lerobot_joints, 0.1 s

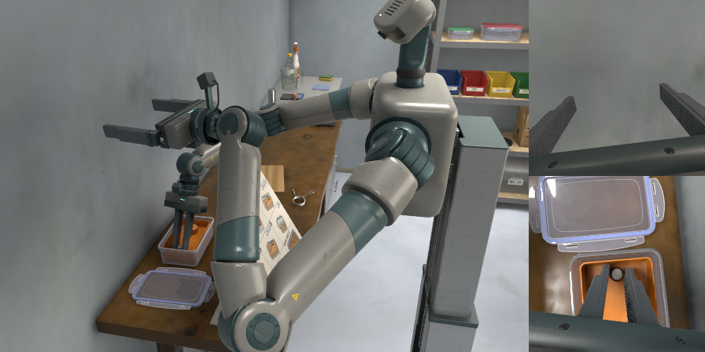R joints 70 21 -89 77 -99 59 -24, 685 0 57, 8 37 -93, 98 -20 0, 23. L joints 46 48 0 140 -130 79 37, 605 307 593, 95 -31 -8, -30 -95 10, 128. Torso joints 911. Base. Camera 142 1137 907, 21 -87 -44, -97 -22 -2
{"right_j1.pos": 69.9, "right_j2.pos": 20.7, "right_j3.pos": -88.8, "right_j4.pos": 77.2, "right_j5.pos": -98.5, "right_j6.pos": 59.3, "right_j7.pos": -23.9, "right_grip.pos": 18, "left_j1.pos": 45.9, "left_j2.pos": 48.2, "left_j3.pos": 0.3, "left_j4.pos": 139.5, "left_j5.pos": -129.7, "left_j6.pos": 78.8, "left_j7.pos": 36.7, "left_grip.pos": 100, "t1.pos": 911.1, "forward.pos": 0.0, "left.pos": 0.0, "turn_left.pos": 0.0}

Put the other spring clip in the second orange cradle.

{"right_j1.pos": 71.6, "right_j2.pos": 21.3, "right_j3.pos": -88.4, "right_j4.pos": 79.3, "right_j5.pos": -98.1, "right_j6.pos": 60.8, "right_j7.pos": -21.9, "right_grip.pos": 18, "left_j1.pos": 45.9, "left_j2.pos": 48.2, "left_j3.pos": 0.3, "left_j4.pos": 139.6, "left_j5.pos": -129.7, "left_j6.pos": 78.8, "left_j7.pos": 36.8, "left_grip.pos": 100, "t1.pos": 911.1, "forward.pos": 0.0, "left.pos": -0.1, "turn_left.pos": 0.0}
